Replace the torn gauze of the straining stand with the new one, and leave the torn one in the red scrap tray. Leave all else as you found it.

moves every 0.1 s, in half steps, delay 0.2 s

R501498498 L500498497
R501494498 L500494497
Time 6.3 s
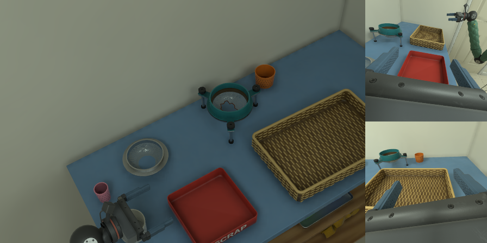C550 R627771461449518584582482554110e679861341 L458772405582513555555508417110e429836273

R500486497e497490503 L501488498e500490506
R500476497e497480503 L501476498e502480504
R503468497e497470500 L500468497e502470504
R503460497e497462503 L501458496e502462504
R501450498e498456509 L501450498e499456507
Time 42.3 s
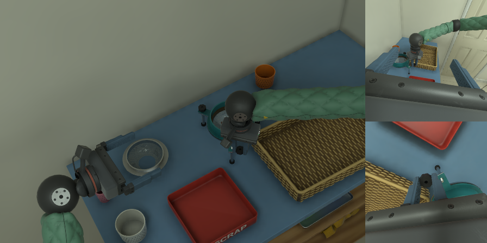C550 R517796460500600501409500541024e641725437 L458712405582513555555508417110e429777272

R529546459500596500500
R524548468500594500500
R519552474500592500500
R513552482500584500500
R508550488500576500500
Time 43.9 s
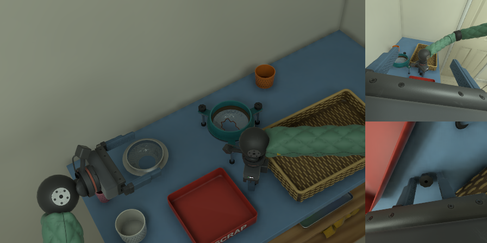C550 R526820448500600500523500597044e649749424 L458712405582513555555508417110e429776272

R502424507502548501500
R505422510500574500500
R507422519500588500500
R507432529500590500500
R508440541500592500500
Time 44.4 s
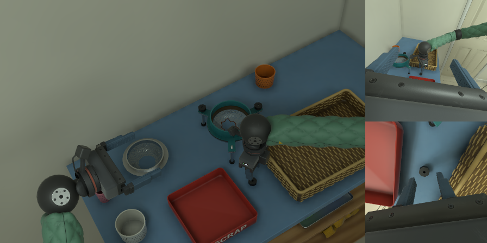C550 R526805449500600500560500580044e651747425 L458712405582513555555508417110e429776272

R509450547500592500500
R512458557500592500500
R512466566500592500500
R515476575500592500500
R515484584500592500500
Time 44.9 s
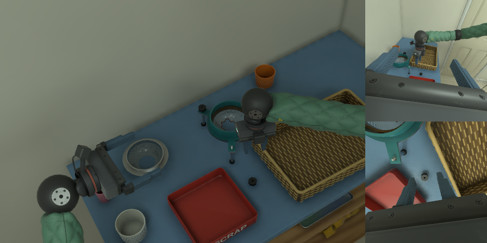C550 R528792462500600500599500510044e650748425 L458712405582513555555508417110e429776272

R519490589501590498500
R517490591501590498500
R517490594500592500500
R517492591500590500500e448504503
R517492591501592498500
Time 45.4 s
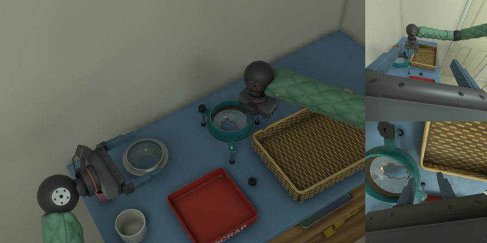C550 R532789485500600499574499433044e644749425 L458712405582513555555508417110e429776272

R516494590503592500500
R513504580503590500500
R513518561501584498500
R508516533501554498500
R504506511503522500500
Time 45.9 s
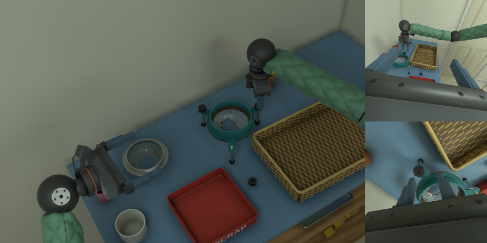C550 R536789508500600499501499400044e634749426 L458712405582513555555508417110e429776272

hold
hold
hold
hold
R501516498
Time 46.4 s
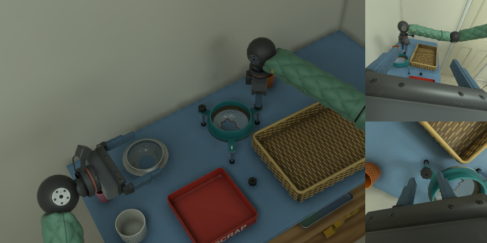C550 R536791511500600500484500401044e631749426 L458712405582513555555508417110e429776272

R501534498
R501540496
R501530498
R501518498
R504508498
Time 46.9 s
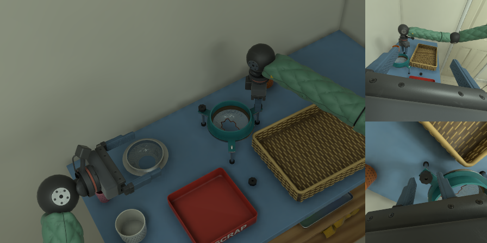C550 R536798511500600500484500401044e630751425 L458712405582513555555508417110e429776272

R503502497
hold
R501498498500498500460
R503496500500498500460
R501496498500500500464
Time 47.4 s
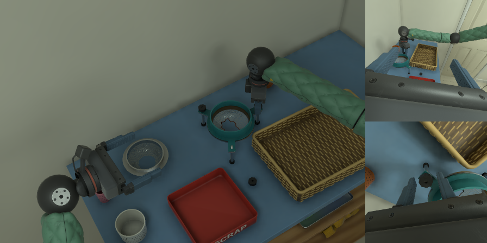C550 R536800511500600500484500401044e630752424 L458712405582513555555508417110e429776272

hold
R501496498500498500500
R501496498500486500500
R501496498500470500500
R501496498499436502500
R501496498499406502500
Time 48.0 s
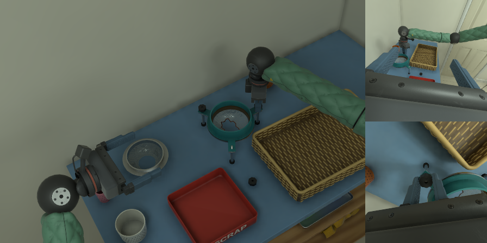C550 R536800511500600500488500401026e630752425 L458712405582513555555508417110e429776272

R501496498499388502500e493474515
R503496500500388500500
R501496498500388500500
R501496498500388500500
R501496498500386500500
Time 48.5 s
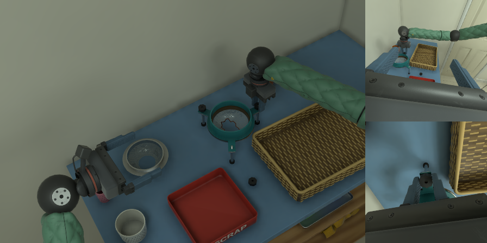C550 R536800511500600500563500423026e633746428 L458712405582513555555508417110e429777272

R501496498500386500500
R501496498500388500500
R501496498500388500500e484482510
R501496498500386500500
R501496498500388500500
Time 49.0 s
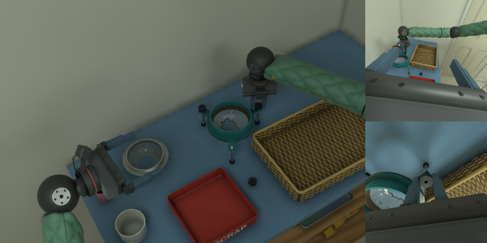C550 R536800511500600500599500513026e636739431 L458712405582513555555508417110e429776272

R501496498500388500500
R501496498500386500500
R501496498500388500500
R501496498500388500500
R501496498500386500500
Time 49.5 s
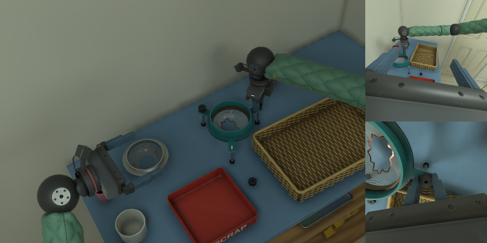C550 R536800511500600500540500592026e638733434 L458712405582513555555508417110e429777272

R501496498500388500500e479490506
R501496498500386500500
R501496498500388500500
R501496498500390500500
R501496498500388500500
